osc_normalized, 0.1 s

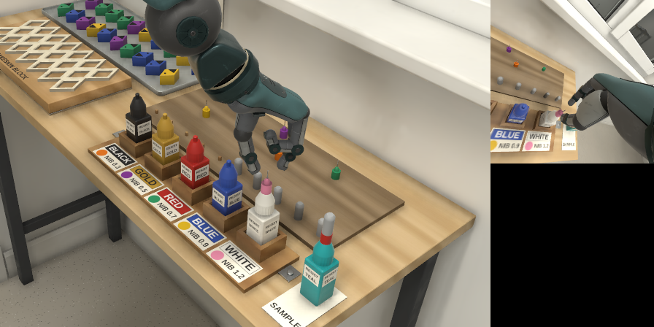R 595 -122 153, 0 1 -100, 96 -27 0, 11, tips 15 29 124, 15 66 126, 6 42 71. Camera 206 -633 606, 46 67 -58, 84 -53 6

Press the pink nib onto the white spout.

[0.002, -0.001, -0.007, 0.000, 0.000, 0.000, 0.79, 0.000, 0.000, 0.000, 0.000, 0.000, 0.000, 0.000, 0.007, 0.005]
